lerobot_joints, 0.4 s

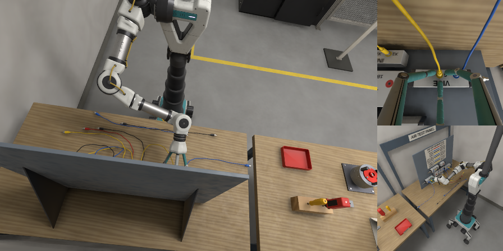R joints 65 16 -106 92 4 -74 43, 696 68 927, 83 2 -56, 26 87 41, 28, tips 0 -20 200, 17 10 199, -18 10 198. Torso joints 456. Base. Camera 911 23 1964, -45 7 -89, -10 99 13
{"j1.pos": 64.7, "j2.pos": 15.7, "j3.pos": -105.8, "j4.pos": 92.0, "j5.pos": 4.0, "j6.pos": -73.7, "j7.pos": 43.3, "grip.pos": 16, "thumb_x.pos": 0.0, "thumb_y.pos": -20.1, "thumb_z.pos": 200.1, "index_x.pos": 17.4, "index_y.pos": 10.0, "index_z.pos": 199.0, "middle_x.pos": -17.9, "middle_y.pos": 10.4, "middle_z.pos": 198.0, "t1.pos": 456.5, "forward.pos": 0.0, "left.pos": 0.0, "turn_left.pos": 0.0}

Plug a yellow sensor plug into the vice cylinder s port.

{"j1.pos": 60.9, "j2.pos": 15.2, "j3.pos": -109.5, "j4.pos": 89.4, "j5.pos": -10.0, "j6.pos": -76.2, "j7.pos": 50.9, "grip.pos": 20, "thumb_x.pos": 0.0, "thumb_y.pos": -19.9, "thumb_z.pos": 200.1, "index_x.pos": 16.1, "index_y.pos": 9.5, "index_z.pos": 199.6, "middle_x.pos": -27.9, "middle_y.pos": 15.4, "middle_z.pos": 200.0, "t1.pos": 456.4, "forward.pos": 0.0, "left.pos": 0.0, "turn_left.pos": 0.0}
